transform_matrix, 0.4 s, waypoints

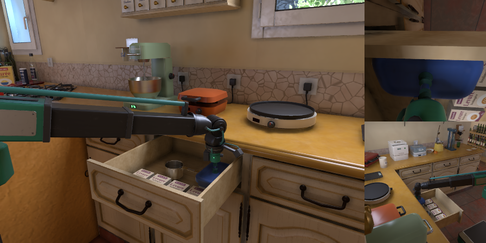R 472 735 60, 0 6 -100, 24 -97 -6, 40. Camera 838 -30 523, -53 79 -29, 83 55 -2
matrix: 0.972 0.237 0.003 0.472 0.236 -0.970 0.060 0.735 0.017 -0.057 -0.998 0.060; gripper: 0.040

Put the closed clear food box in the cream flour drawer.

matrix: 0.974 0.227 -0.002 0.472 0.227 -0.971 0.074 0.726 0.015 -0.072 -0.997 0.083
